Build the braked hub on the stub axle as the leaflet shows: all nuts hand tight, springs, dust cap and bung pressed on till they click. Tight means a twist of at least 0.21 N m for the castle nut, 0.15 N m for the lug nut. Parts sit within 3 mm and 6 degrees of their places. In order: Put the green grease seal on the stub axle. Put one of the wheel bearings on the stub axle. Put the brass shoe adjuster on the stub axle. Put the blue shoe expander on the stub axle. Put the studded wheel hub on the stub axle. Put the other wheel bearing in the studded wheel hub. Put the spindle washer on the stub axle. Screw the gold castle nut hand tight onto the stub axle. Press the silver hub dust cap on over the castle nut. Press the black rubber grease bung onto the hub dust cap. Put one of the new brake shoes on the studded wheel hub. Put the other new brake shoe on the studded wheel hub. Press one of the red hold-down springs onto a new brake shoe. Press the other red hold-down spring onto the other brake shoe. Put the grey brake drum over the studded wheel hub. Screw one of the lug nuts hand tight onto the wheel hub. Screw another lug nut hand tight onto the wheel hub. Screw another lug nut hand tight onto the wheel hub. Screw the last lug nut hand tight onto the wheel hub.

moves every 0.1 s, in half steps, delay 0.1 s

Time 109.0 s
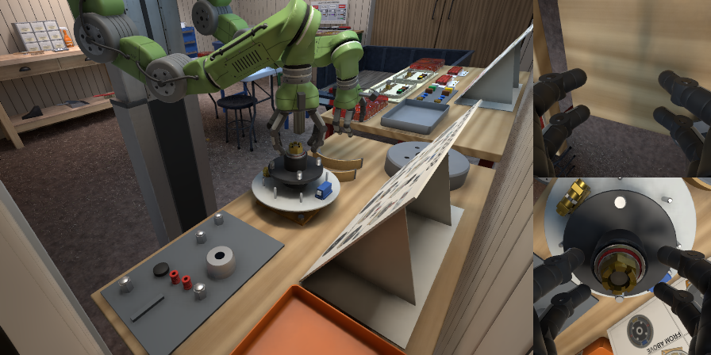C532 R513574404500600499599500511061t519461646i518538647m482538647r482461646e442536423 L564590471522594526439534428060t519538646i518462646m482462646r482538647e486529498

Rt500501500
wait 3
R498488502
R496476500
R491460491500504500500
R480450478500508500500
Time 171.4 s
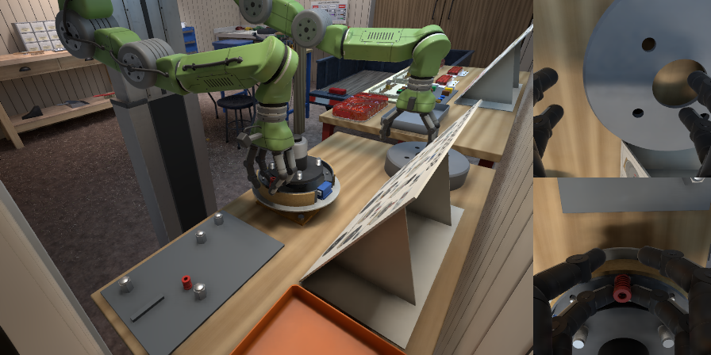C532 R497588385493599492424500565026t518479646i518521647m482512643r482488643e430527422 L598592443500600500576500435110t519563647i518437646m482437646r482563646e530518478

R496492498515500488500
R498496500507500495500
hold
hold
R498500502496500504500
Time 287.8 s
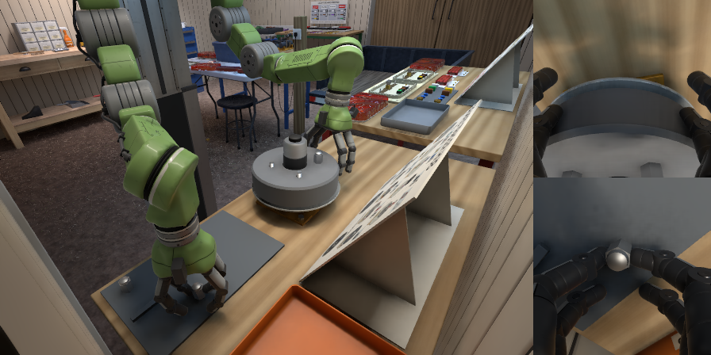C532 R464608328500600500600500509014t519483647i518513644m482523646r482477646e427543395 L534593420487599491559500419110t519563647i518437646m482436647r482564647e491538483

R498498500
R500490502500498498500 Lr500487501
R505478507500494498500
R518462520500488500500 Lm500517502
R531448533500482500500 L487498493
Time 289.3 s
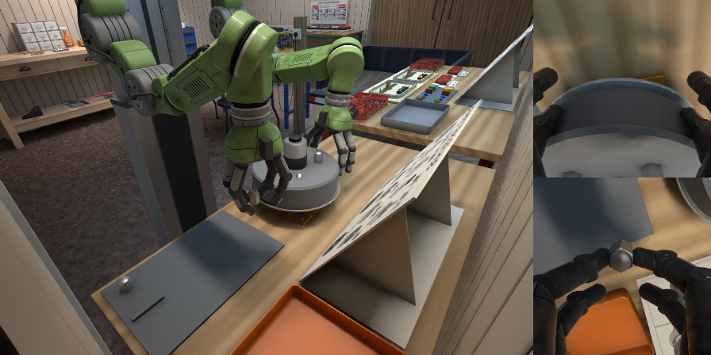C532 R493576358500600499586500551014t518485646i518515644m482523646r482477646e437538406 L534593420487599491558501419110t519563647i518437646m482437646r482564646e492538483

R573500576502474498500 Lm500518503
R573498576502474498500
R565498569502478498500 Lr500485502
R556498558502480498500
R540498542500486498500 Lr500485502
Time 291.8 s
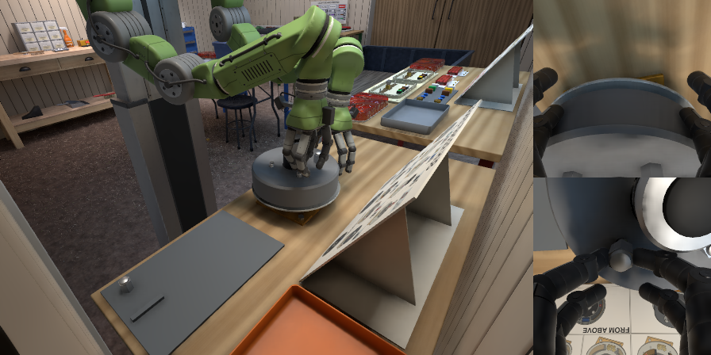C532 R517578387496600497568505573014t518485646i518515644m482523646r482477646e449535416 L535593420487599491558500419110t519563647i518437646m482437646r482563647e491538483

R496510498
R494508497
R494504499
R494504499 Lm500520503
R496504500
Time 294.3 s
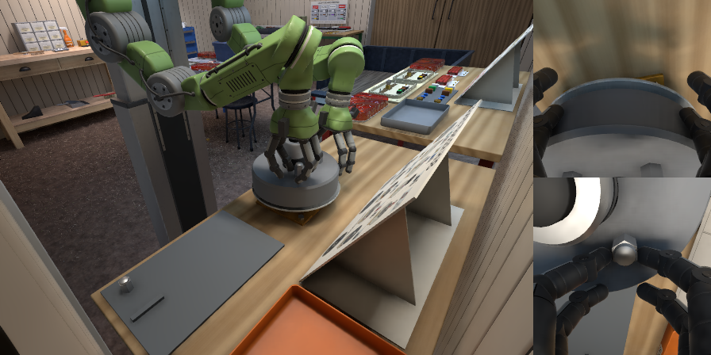C532 R509580384499600500586501449020t518484646i518520646m482520646r482481646e443542415 L535593420487599491558501419110t519563647i518437646m482437647r482563646e492538483

R513498473500442500500t500533480i500454470m500459473r500541473 Lr500482502
R528498479500428500500t500529481i500460470m500461472r500539472
R531498489500432498500t500521486i500469479m500473483r500527483
R526498505500446498500t500490504i500509506m500510507r500490507
R512496539500470498500m500509507r500491507
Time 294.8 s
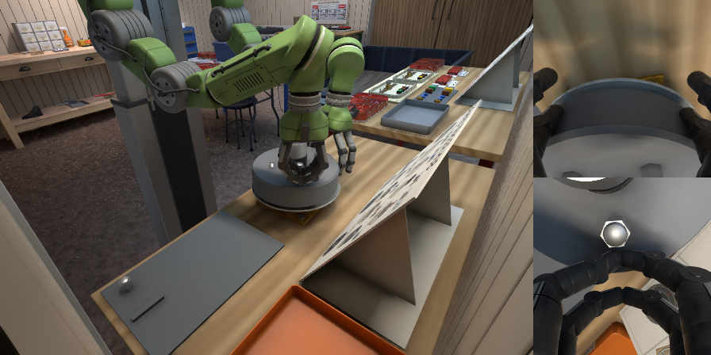C532 R515580380499600500600501499000t518495642i518505641m482505640r482495640e447539412 L535594420487599491558501419110t519563647i518437646m482437646r482563646e492538483

R497496568500488500500
R476498562t501496502
R464500533
R473498469t501504499i500501500r500499500 Lr500483503
R491500431
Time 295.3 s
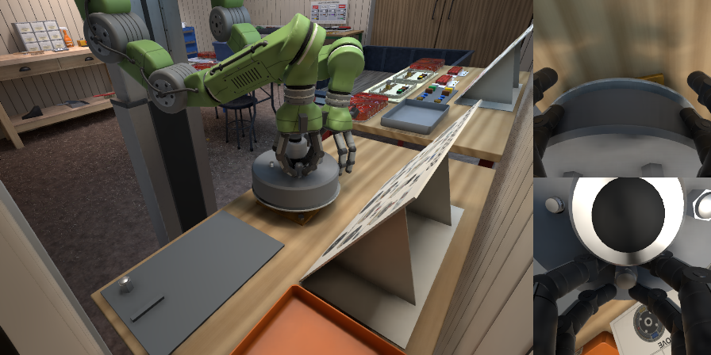C532 R512580389499600500600501509012t518485647i518513647m482513647r482487647e444540417 L535593420487599491558500418110t519563647i518437646m482438647r482564646e492538483

R513498437
R523500474i500492498 Lm500516502r500480503
R517500532
R499498568
R478498560
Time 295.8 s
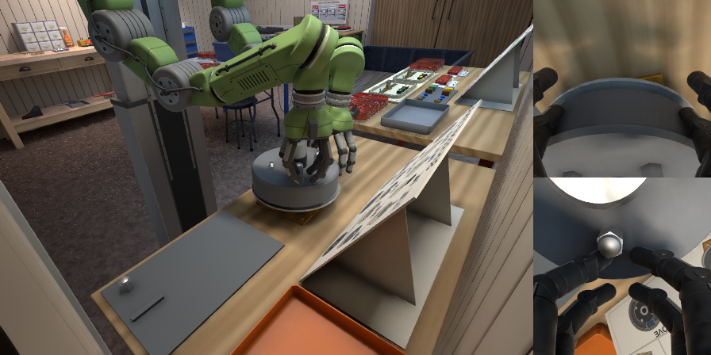C532 R516580383499600500600501508017t517481648i518514647m482513647r482486647e448538413 L535593419487599491557500418110t519563647i518437646m482437647r482562647e492538483

R467496525t502509498
R473498465 Lm500517502
R489500431t500501500
R512500439t500499500
R525500476 Lm500515502
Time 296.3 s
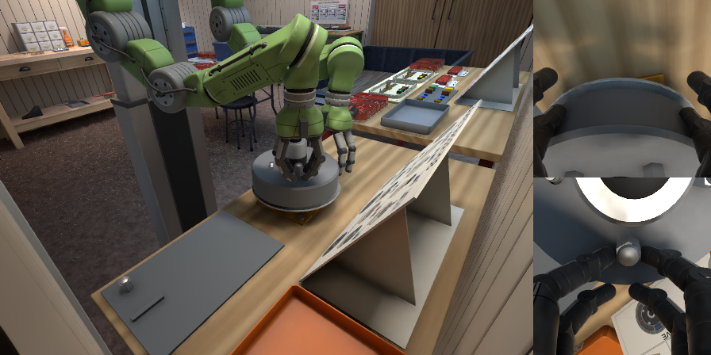C532 R513580382499600500600501508016t519487647i518519648m482513647r482486647e445540415 L535593420487599491558500418110t519563647i518437646m482439647r482563647e492538483

R519498534 Lr500481502
R499498568 Lm500516502
R476498560
R466496523t502510497 Lr500483502
R473498465t500504499
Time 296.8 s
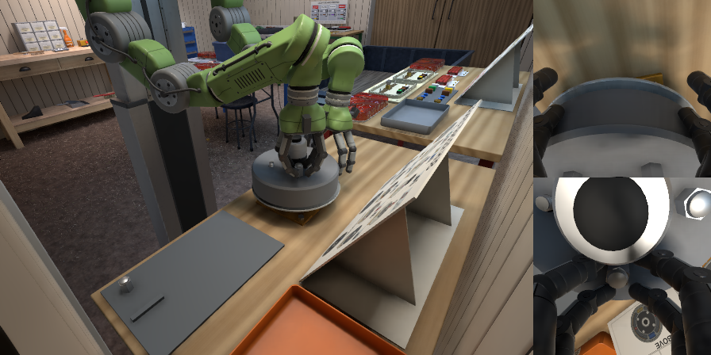C532 R513580390499600500600501509013t518484647i518514647m482513647r482486647e446540417 L535593420487599491558500418110t519563647i518437646m482438647r482563647e491538483

R491500431t500501500 Lm500515502
R514500439 Lm500514502
R524500478t500499500
R517498534 Lm500514502
R499498568
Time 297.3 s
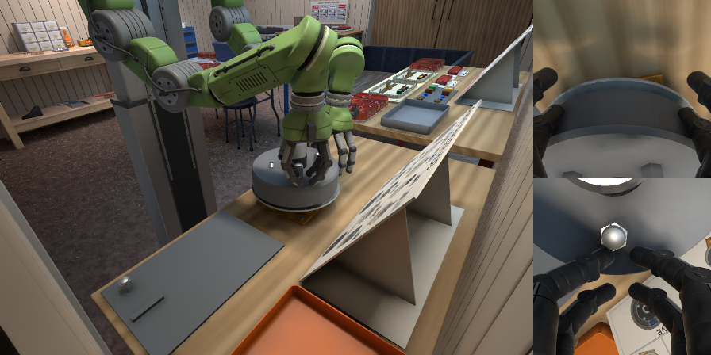C532 R516581381499600501600501508012t519486647i518514647m482513647r482486647e448538413 L535593419487599491557500418110t519563647i518437646m482438647r482562647e492538483

R476498560
R466496523t502510498 Lr500484502
R473498465t500504499 Lm500514502
R491500431t500501500 Lm500513502
R514500441i500498499
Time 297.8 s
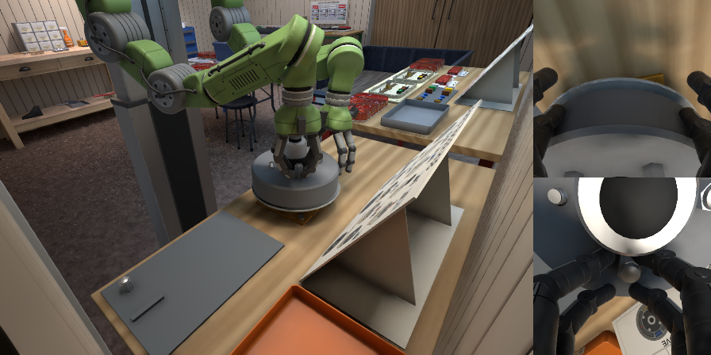C532 R512580386499600501600501509017t519487646i518520648m482513647r482486647e444541416 L535593420487599491558500419110t519563647i518437646m482439647r482563646e492538483

R524500478t500499500i500492497 Lm500512502
R517498534i500497499
R499496568498500498500 Lm500513502
R478498560
R468498523t502509497 Lr500485503
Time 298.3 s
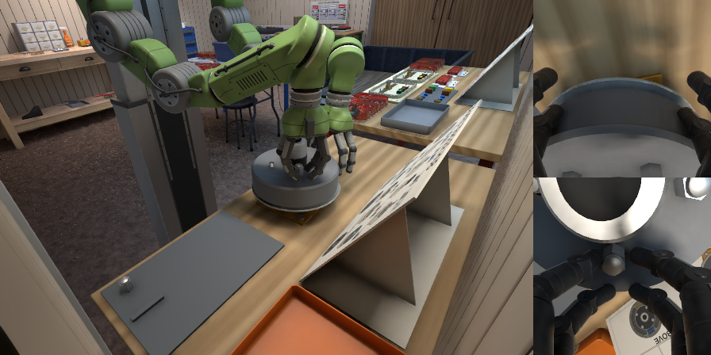C532 R515581388499600500600501509018t518480648i518514646m482513647r482486647e447539415 L535593419487599491558500418110t519563647i518437646m482437647r482562647e491538483

R473498465
R489500431t500501500 Lr500484503
R512500441 Lm500511502
R524502478i500492498
R519498532 Lm500511502r500484502
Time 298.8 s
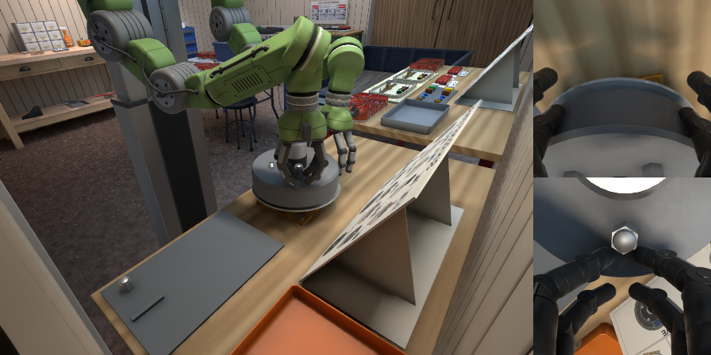C532 R514581380499600500600501508013t519486646i518515647m482513647r482486647e446539413 L535593420487599491558500418110t519563647i518437646m482438647r482562647e492538483

R499496568i500499500
R476498562
R467496525t502509497 Lm500513502r500486502
R473498465 Lm500512501r500486502
R491500431t500501500
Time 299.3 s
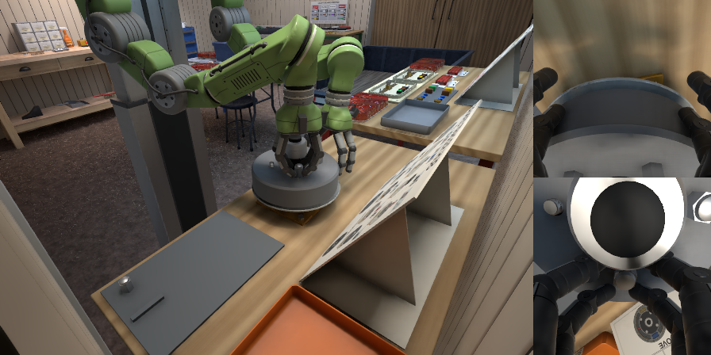C532 R512580389500600499600500508012t519486646i518514647m482513647r482486647e444541417 L535593420487599491558500419110t519563647i518437646m482438647r482563647e491538483

R512500441 Lm500510501r500485502
R525500472t500499500i500492497 Lm500509501
R519498496i500497499
hold
Re502488498
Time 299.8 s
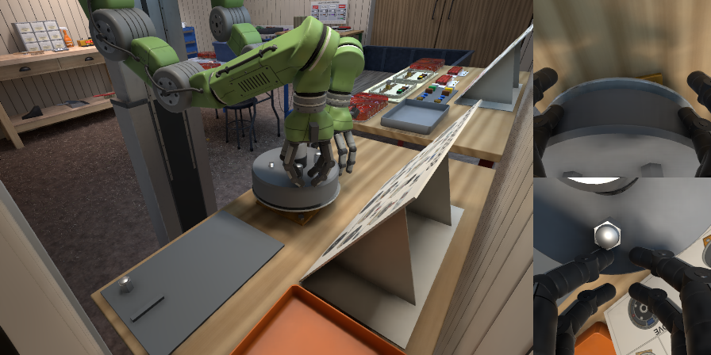C532 R516581380499600500600501508012t519486646i518514646m482513647r482486647e449538412 L535593420487599491558500418110t519563647i518437646m482437646r482562647e491538483

hold
Lm500510502
R496498498 Lr500486502
R496498504
R492496535500506498500 Lm500510502
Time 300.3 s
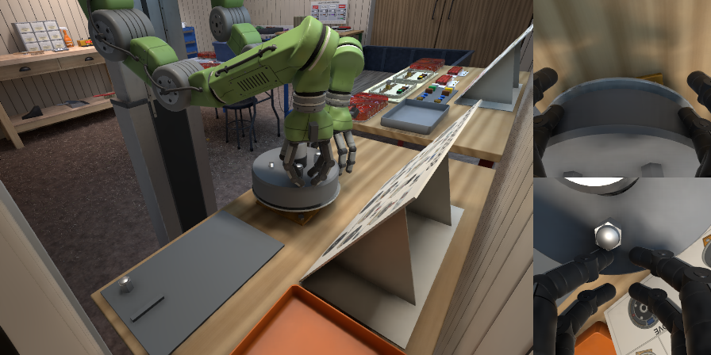C532 R516581380499600500600501508012t519486646i518514647m482513647r482486647e449538413 L535593420487599491558500418110t519563647i518437646m482437646r482562647e491538483

R487494565500510498500 Lr500487501
R476496560t501503500
R467496525t501509498
R473498467
R489500431t500501500 Lr500487502
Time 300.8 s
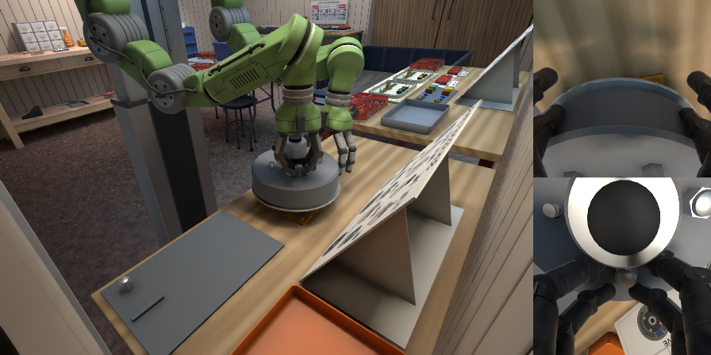C532 R512580389500600500600500504012t518486647i518514647m482513647r482486647e443541418 L535593420487599491558500419110t519563647i518437646m482438647r482563646e491538483

R510500439
R523500476t500499500i500492498 Lm500508502r500486503
R519498532
R501496568i500499500 Lm500509502
R478498562 Lm500510502r500488502
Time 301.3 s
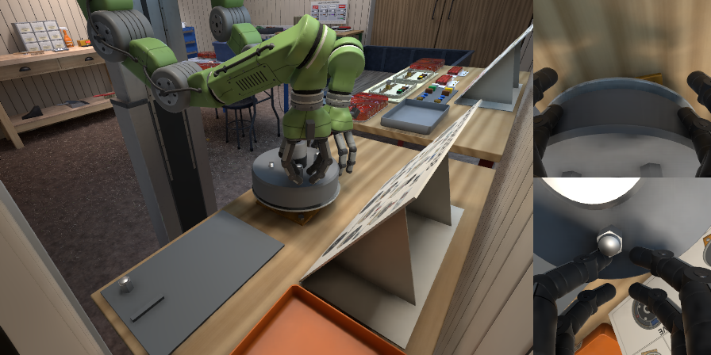C532 R515580383500600499600500504017t517481648i518514647m482513647r482486647e448538414 L535593419487599491558500418110t519563647i518437646m482436647r482561647e492538483

R467498525t502509498 Lr500489502
R473500467
R489500429t500501500
R510498439i500498499 Lm500508501
R523500476t500499500i500491497
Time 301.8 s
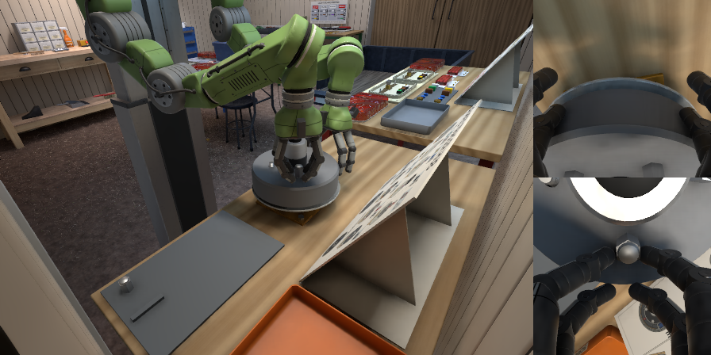C532 R512580381500600500600500504016t519487646i518519648m482513647r482486647e444540415 L535593420487599491558500418110t519563647i518437646m482438647r482563647e492538483

R519498534i500497499 Lm500508501
R503496569
R478498562 Lr500489502
R467498525t502509498 Lm500510502
R471500465
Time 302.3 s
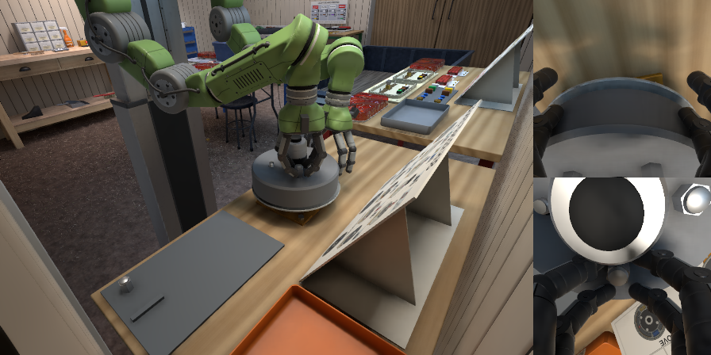C532 R513580390500600500600500504013t518485647i518514647m482513647r482486647e445540417 L535593420487599491558500418110t519563647i518437646m482437647r482563647e491538483

R489500429t500501500
R510498439
R522500478i500491497 Lm500507501
R519498534i500497499
R503498567
